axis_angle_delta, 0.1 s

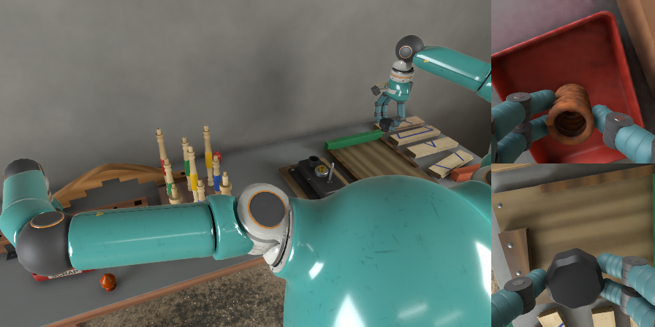R 551 -263 207, 0 0 -100, 99 12 0, 37, tips 0 -28 145, 12 26 146, -12 27 146. L 306 709 56, 0 0 -100, 96 -29 0, 26, tips 0 22 145, 12 -22 147, -12 -22 147. Base. Camera -301 307 742, 79 -10 -61, -13 -99 0

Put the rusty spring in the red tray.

right position: 0.0 0.0 0.0; gripper: 2.3; thumb: 0.0 2.5 -0.9; index: 0.0 -2.0 -0.6; middle: 0.0 -2.2 -0.7
left position: 0.0 0.0 -0.7; rotation: 0.24 -0.97 0.08 0.2; gripper: 1.2; thumb: 0.0 -1.6 -0.6; index: 0.0 1.4 -0.4; middle: 0.0 1.4 -0.4
base: 0.0 0.0 0.0
